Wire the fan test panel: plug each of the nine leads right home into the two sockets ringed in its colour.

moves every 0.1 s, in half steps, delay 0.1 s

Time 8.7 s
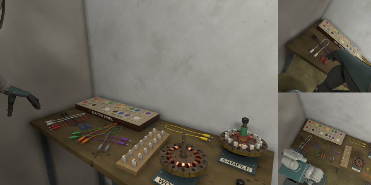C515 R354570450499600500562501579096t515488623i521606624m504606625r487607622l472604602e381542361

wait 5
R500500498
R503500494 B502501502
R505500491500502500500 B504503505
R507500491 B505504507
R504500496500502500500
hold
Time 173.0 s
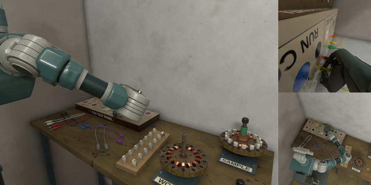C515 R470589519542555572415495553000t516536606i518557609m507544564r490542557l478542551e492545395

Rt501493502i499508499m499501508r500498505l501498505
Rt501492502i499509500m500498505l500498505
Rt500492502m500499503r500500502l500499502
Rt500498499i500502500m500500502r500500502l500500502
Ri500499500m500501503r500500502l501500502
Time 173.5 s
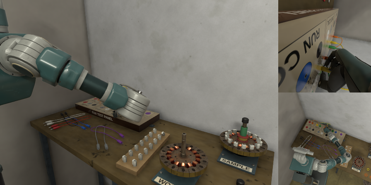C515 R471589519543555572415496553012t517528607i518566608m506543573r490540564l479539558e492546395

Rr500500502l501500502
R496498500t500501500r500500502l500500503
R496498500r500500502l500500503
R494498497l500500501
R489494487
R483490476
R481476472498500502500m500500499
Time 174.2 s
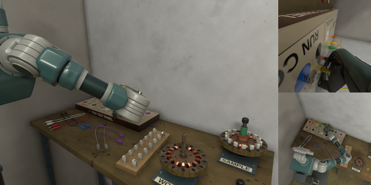C515 R469589517543555572415496553010t517529607i517565608m506544575r490540566l479539560e492547393

R484458478493500505500
R489440487491500505500
R493432491489500507500
R493438493489500507500
R494452495491500505500
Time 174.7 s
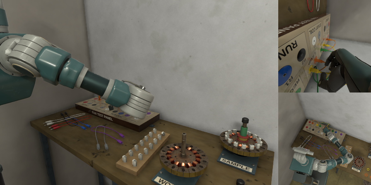C515 R467576513540562568416495554010t517529607i517565608m506544574r490540566l479539560e497537392

R496472496494500503500
R496486498
hold
hold
hold
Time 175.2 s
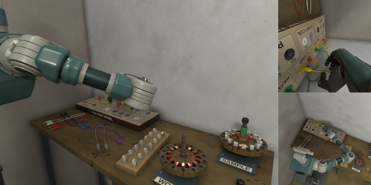C515 R466570512538565566416496554010t517529607i517565608m506544574r490540566l479539560e498535393

R489500495496500502500t499494501i499505500
R477500487491500505500t499489502i499511500
R462498480485502510500t498486504i498516505
R449498474478504514500t497485509i498513509
R439498469474506517500i499508508
R434500464472506519500i500505505
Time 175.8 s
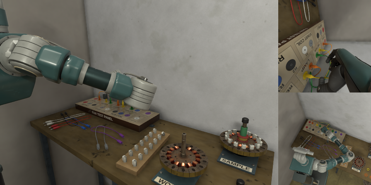C515 R457571507533576556417495556036t515512614i515582615m506544574r490540566l479539560e498535396

R430500462469504521500t500498502
R430500462469504521500
R430500464471504523500t501499501
R432500464471506523500
R432500462471506523500e491502523
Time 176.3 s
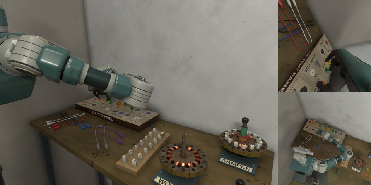C515 R438572497518593532420495560041t515508617i515586618m506544574r490540566l479539560e495536402

R430504462471504523500
R428508462471504523500
R428514462471504523500
R426524459471504523500
R426532459469504521500
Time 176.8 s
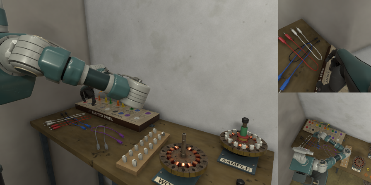C515 R419575486498600506424495565042t515508618i515586618m506544574r490540566l479539560e491540408

R426538459469504521500
R424542459471504523500
R422546459471504523500
R424546459471506521500
R434542464476504519500
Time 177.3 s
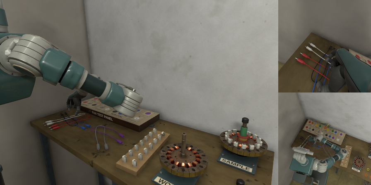C515 R399586474477595479428498569042t515508618i515586618m506544574r490540566l479539560e483551410

R447538470480504518500
R468534482485504512500
R485530490489502507500
R494518497496500504500
hold
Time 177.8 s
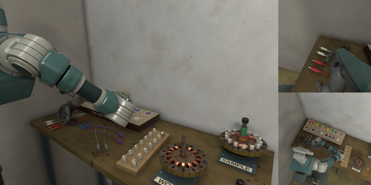C515 R389594468465587466430500571042t515508618i515586618m506544574r490540566l479539560e478557408

R498500500500500500500
hold
R498500498
R497498492496502498500
R494498483491502493500
R493496473487502490500
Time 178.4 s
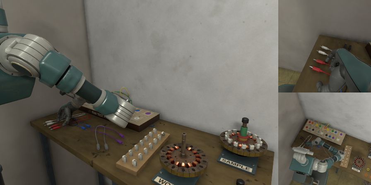C515 R388595466466586463430504572042t515508618i515586618m506544574r490540566l479539560e478557408

R492496467485502488500
R493504471487502490500
R492514481491502493500
R491520495e495500508
R485518508
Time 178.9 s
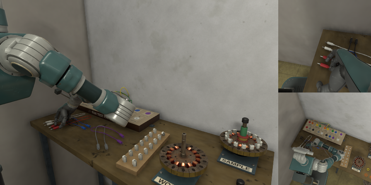C515 R387597461471584455432516572042t515508618i515586618m506544574r490540566l479539560e478557410

R478510520
R473506525
R473502529i499501500
R475502525
R484502514i499502501
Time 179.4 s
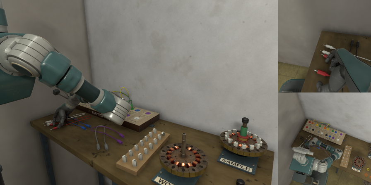C515 R381598467471584455432515572041t515508618i515584618m506544574r490540566l479539560e472558416

Ri499503501
hold
R498502498i499502500
hold
hold
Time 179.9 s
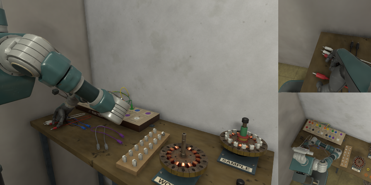C515 R381598468471585455432515572042t515508618i515585619m506544574r490540566l479539560e472558417

Ri499502499
Rt500503496i500498495
R498502496500500500500t501509489i501492489
R501502492502500502500t502512489i502488490
R503500488505500507500t502511493i502489494
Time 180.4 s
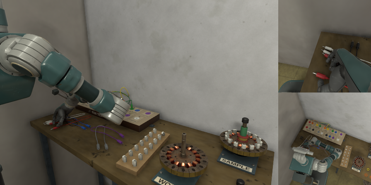C515 R381598467471585456432514572029t516516609i516577609m506544574r490540566l479539560e472559416

R503498488509500509500t501509498i501490499
R503498488509500509500t501508500i501495500
R503500488509502507500i500495500
R503500488507502507500t499498499i500497499r500500499l500500499
R501500490505500507500t500507496i502488495m500500497r500500497l500500497
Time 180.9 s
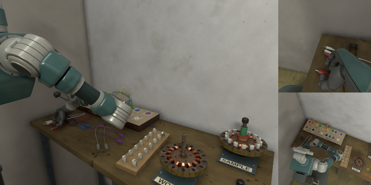C515 R382598464464585463432503573014t517527607i517567607m506544574r490540566l479539560e475560408

R501500494t500501500i500499500m500500501r499500500l500499500
R500500496502500502500m500500501r500500501l500500501
R498502498
R496506500
R496510500
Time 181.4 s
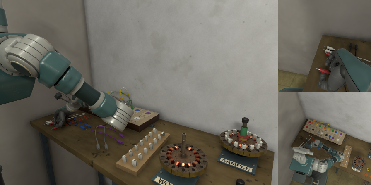C515 R383599464462585464432500573012t517528607i517566607m506544574r490540566l478539560e476560406

R496514500
R498514498
R498514498
R498512500
R498510500
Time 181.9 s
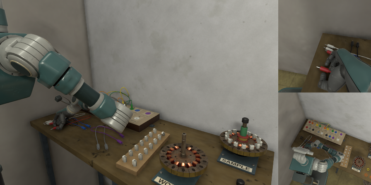C515 R382602464462585464432500573012t517528607i517566607m506544574r490540566l478539560e475561405

hold
hold
hold
R496506498
R496508498
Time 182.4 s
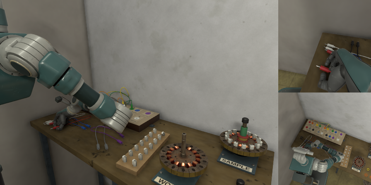C515 R382603464462585464432500573012t518528606i517566607m506543574r490540566l478539560e475561405

R498508498
hold
Ri500501501
Rm499500501
Rt499503500i500498501
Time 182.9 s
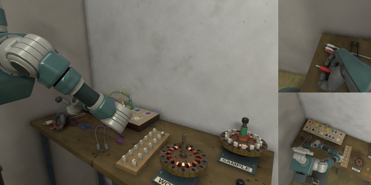C515 R383603464462585464432500573012t518528606i518566607m506543574r490540566l478539560e475561405

R498506498t499505500i500496500m500500501
R498504500
Ri500495500
R500504498i500496500
Rt499502500i500496500
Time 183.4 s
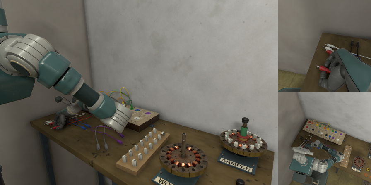C515 R383603464462585464432500573005t518532606i518561607m506543574r490540566l478539560e475561406

Rt499502500i500496500
Ri500496501
Rt500500499i500499500m500500499
Rt500502498i500498498m500500497r500500497l500500497
Rl501500497
